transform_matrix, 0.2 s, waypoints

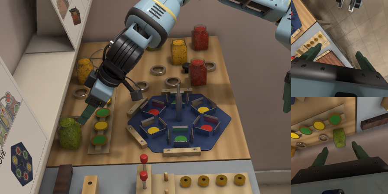R 643 -552 124, 38 -43 -82, 75 67 0, 76. L 431 -32 252, 0 0 -100, 0 100 0, 110. Base. Camera 1119 285 805, -52 -64 -57, -74 66 -6
right matrix: -0.546 0.746 0.382 0.643 0.607 0.666 -0.433 -0.552 -0.578 -0.004 -0.816 0.124; gripper: 0.076
left matrix: -1.000 -0.002 0.002 0.431 -0.002 1.000 -0.001 -0.032 -0.002 -0.001 -1.000 0.252; gripper: 0.110
base: 0.000 0.000 0.000

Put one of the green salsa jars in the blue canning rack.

right matrix: -0.536 0.750 0.387 0.657 0.607 0.662 -0.440 -0.560 -0.587 -0.001 -0.810 0.112
